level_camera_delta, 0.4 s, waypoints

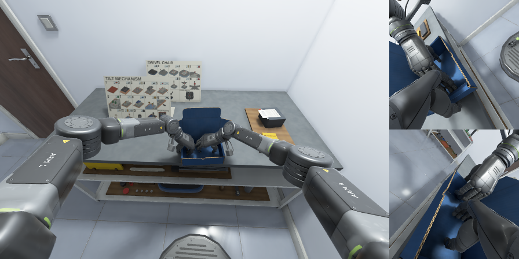R 66 662 481, -1 98 18, -100 -2 6, 58, tips 15 10 124, 21 82 125, 4 85 125, -13 86 122, -27 88 109. L -60 640 454, -26 96 6, -96 -25 -9, 31, tips 15 -25 124, 21 -70 125, 4 -72 126, -12 -67 122, -28 -71 109. Base. Head 4 45. Camera 1440, 0 71 70, 100 0 0

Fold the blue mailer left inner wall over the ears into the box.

R503512497500500500477t502509500i500494500m500500500r500500500l499500500 L494509502500500502496t500494500i500498500m500498500r500500500l500508500 B500500500
